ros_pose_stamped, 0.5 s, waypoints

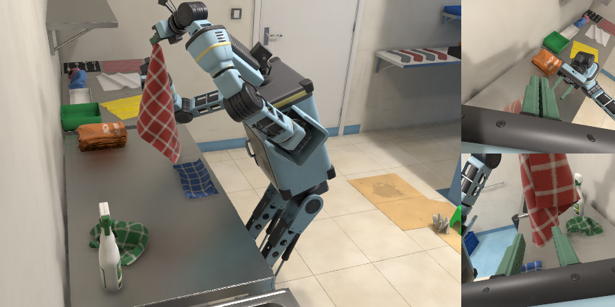R 471 -100 1250, 0 98 -19, 100 0 -1, 40. L 504 61 1504, 46 -71 -54, -84 -54 0, 2. Base. Camera 737 1601 1887, -28 -84 -46, -95 30 3
right_pose: {position: {x: 0.4713, y: -0.1005, z: 1.2501}, orientation: {x: -0.545, y: -0.544, z: -0.449, w: 0.453}}
right_gripper: {position: 0.0399}
left_pose: {position: {x: 0.5041, y: 0.0613, z: 1.5039}, orientation: {x: 0.770, y: -0.420, z: 0.422, w: 0.228}}
left_gripper: {position: 0.0019}
base: {forward: 0.0000, left: 0.0000, turn_left: 0.000}

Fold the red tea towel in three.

right_pose: {position: {x: 0.4759, y: -0.1033, z: 1.2565}, orientation: {x: -0.588, y: -0.527, z: -0.452, w: 0.415}}
left_pose: {position: {x: 0.5087, y: 0.0592, z: 1.5042}, orientation: {x: 0.814, y: -0.334, z: 0.440, w: 0.179}}
left_gripper: {position: 0.0038}
base: {forward: -0.0001, left: 0.0001, turn_left: 0.000}
